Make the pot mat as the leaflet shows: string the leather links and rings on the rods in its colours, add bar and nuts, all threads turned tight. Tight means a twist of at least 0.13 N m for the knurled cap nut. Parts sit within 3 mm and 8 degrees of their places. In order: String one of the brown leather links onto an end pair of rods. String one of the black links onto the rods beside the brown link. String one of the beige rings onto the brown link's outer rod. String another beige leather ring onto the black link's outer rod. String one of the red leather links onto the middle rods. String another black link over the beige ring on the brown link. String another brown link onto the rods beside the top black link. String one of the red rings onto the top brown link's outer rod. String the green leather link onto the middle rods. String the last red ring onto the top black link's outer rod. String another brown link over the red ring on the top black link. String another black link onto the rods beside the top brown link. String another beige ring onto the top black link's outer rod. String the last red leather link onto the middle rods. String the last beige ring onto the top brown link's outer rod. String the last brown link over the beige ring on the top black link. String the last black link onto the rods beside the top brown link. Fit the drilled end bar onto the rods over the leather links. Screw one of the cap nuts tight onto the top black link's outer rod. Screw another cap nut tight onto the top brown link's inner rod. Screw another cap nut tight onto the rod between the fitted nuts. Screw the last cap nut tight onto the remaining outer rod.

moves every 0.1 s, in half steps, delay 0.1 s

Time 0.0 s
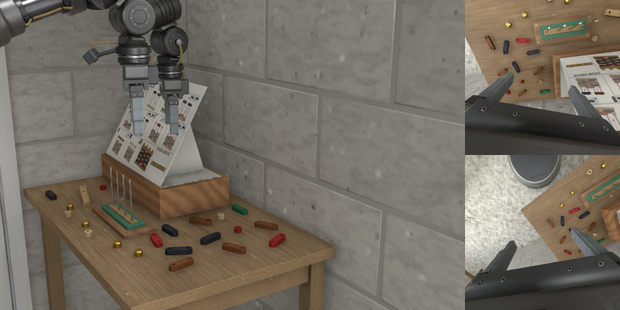C515 R452561534500600500479500598110e433453483 L461578608500600500479500598110e412490640

hold
L499494494500502502500
L499486484499504506500
L496486463498510512500e521480461
L494492440497516520500e535476435
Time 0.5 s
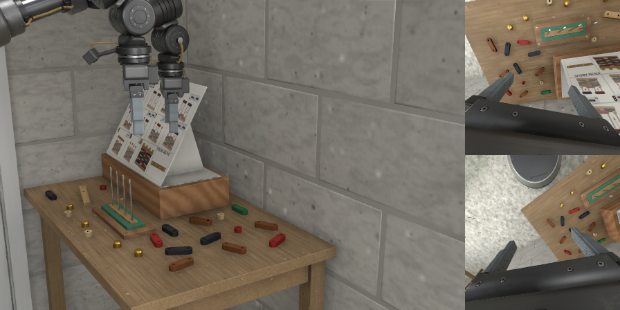C515 R452561534500600500479500598110e433453483 L460576606497600499481500598110e413489639

L494502428498520526500e546486419
L494512428498520526500
L495522446498518522500
L496528473500512514500
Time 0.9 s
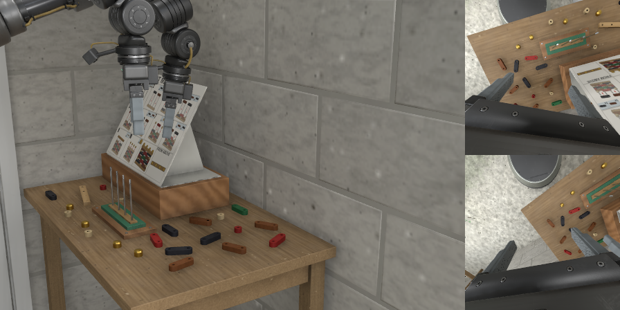C515 R452561533500600500479500598110e433453483 L459577592481598499495500600110e421487625

L497524491
L498512500500502502500
hold
hold
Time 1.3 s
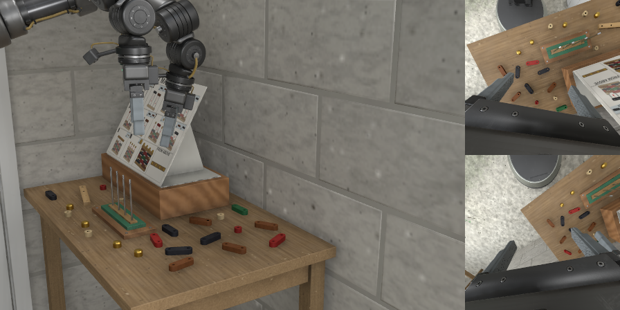C515 R452561534500600500479500598110e433453483 L459581590476597500499500600110e425490619

hold
B500500501
B500500507
B501500517
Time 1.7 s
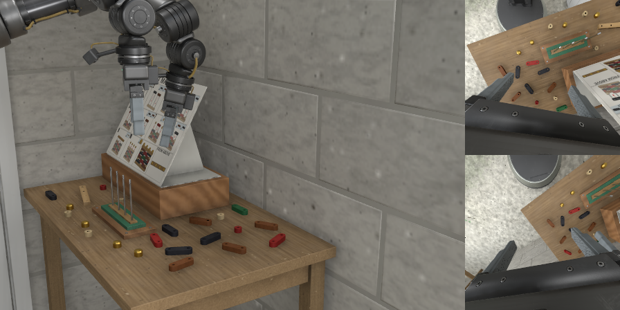C515 R452561534500600500479500598110e433453483 L459581591476597500498500600110e425490619

B502500530
L499500504 B503500541
R499500504 B504500551
L499500504 B504500560
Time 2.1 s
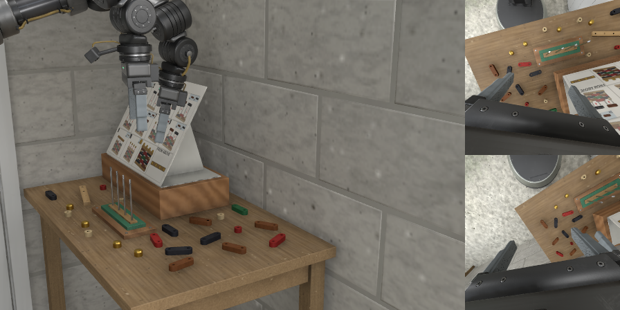C515 R450561547500600500468500595110e437453494 L451581604476597497487500599110e414490629

R497500504 B504500567
L498500502 B505500573
B505500578
L498500502 B505500581
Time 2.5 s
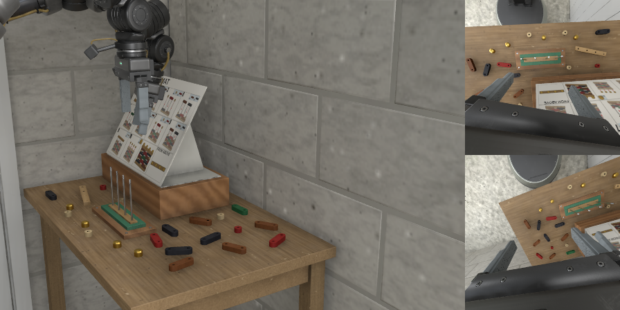C515 R444561567500600500451500587110e440454510 L434581623477597493469500595110e397490639

B505500581
B506500581
B505500577
B505500574
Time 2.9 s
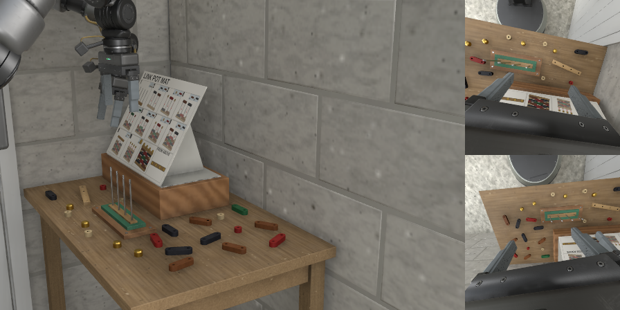C515 R429561594500600500430500572110e440454541 L405581646480597487445500584110e361490652

B505500566
B504500559
B503500549
L503498496 B503500538
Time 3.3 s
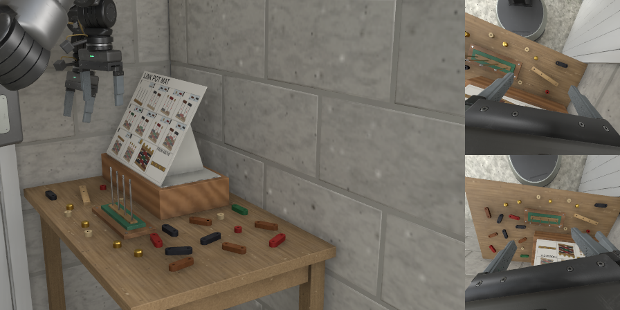C515 R417561608500600500420500559110e437454555 L385581655482597484433500574110e343490654

R503498496 B502500527
B501500515
R505500497 L504500499
hold
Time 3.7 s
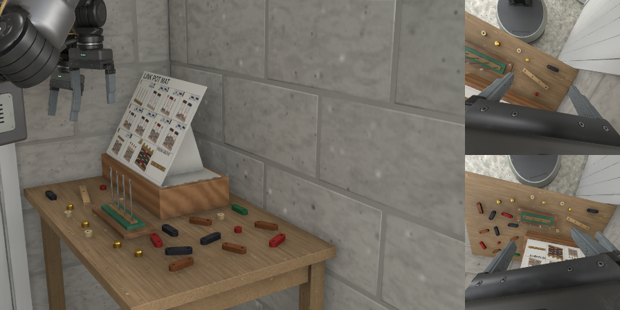C515 R411561613500600500416500554110e434453564 L376581658484597483428500569110e332490654

hold
hold
hold
R511504494500508500469 L493514503498502502469
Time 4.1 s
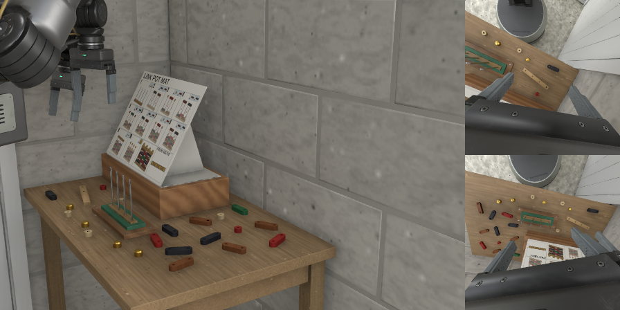C515 R411561613500600500416500554110e434453564 L376581658483597483428500569110e332490654

R529510485498518502500 L489532504497504504500
R553528473495536503500 L485564508493506507500
R569544465493550507500e593542491 L480592511490510512500
R577554462495560507500e622566486 L471610513487512514500
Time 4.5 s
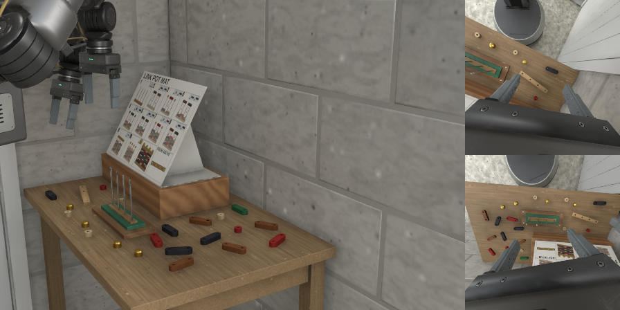C515 R420566608498600498430500571080e445457562 L373593659478595479431500572079e336498655

R578558461494566509500e630580478 L467612515487514514500
R576556460494568509500e621582468 L461610514489514514500
R570552461494570509500e613584458 L456606511492514513500
R567552463496572510500e602578448 L456604511494512509500
